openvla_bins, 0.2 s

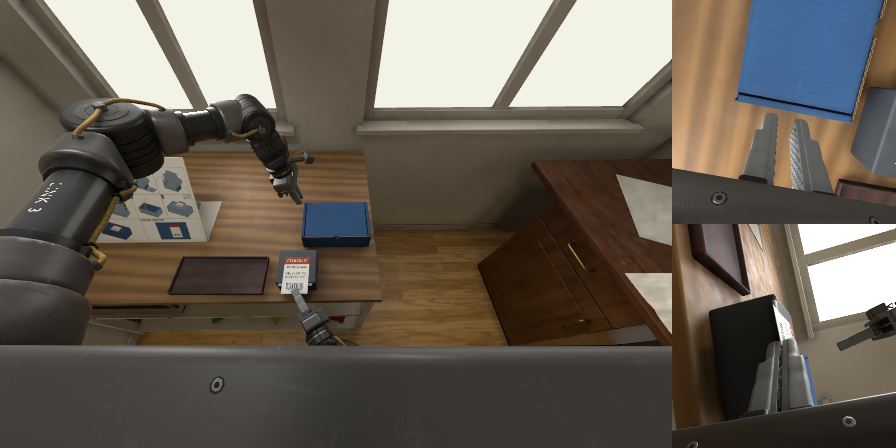R -115 199 641, -52 -67 52, 0 -61 -79, 1. L -121 -83 729, 24 55 80, -1 83 -56, 13. Base. Head 0 56. Camera 1520, 0 -56 -83

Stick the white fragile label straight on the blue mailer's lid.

128 128 128 128 128 128 0 128 128 128 128 128 128 30 128 128 128 128 128
